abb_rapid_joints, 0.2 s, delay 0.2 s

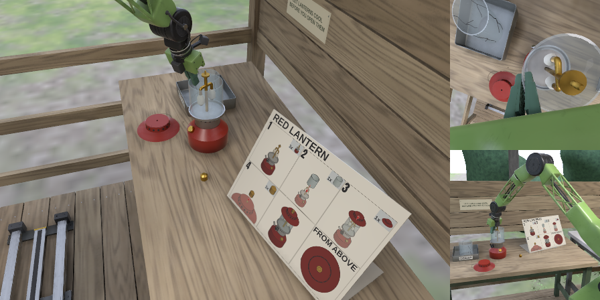R joints -9 42 93 -1 25 1, 985 139 209, 33 4 -94, 15 -99 1, 4. Torso joints 632. Camera 368 -642 800, 52 54 -66, 72 -69 0
MoveAbsJ [-8.7,42.3,92.9,-1.0,25.4,1.1], vmax, fine, tool0;
g_MoveTo 3.9;
Set_torso [632.0];

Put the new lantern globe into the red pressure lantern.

g_MoveTo 14.9;
